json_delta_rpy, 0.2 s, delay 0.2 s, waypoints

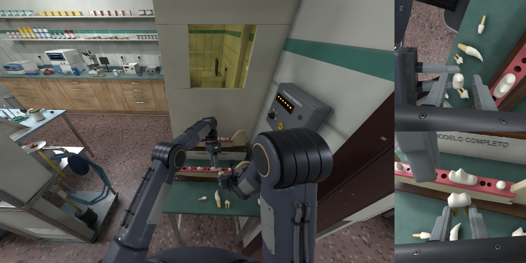R 464 -134 154, 65 20 -73, 28 -96 0, 25. L 505 -91 209, -52 -15 -84, 80 27 -54, 36. Base. Camera 60 0 789, 78 1 -62, 1 -100 0

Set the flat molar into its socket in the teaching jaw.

{"right": {"position": {"x": -0.1, "y": 9.9, "z": 13.1}, "rotation": {"roll": 1.0, "pitch": -4.6, "yaw": 1.3}, "grip": 0.19}, "left": {"position": {"x": -1.2, "y": -19.3, "z": -2.8}, "rotation": {"roll": -0.4, "pitch": 2.9, "yaw": 2.0}}, "base": {"forward": 0.1, "left": -0.2, "turn_left": 0.0}}
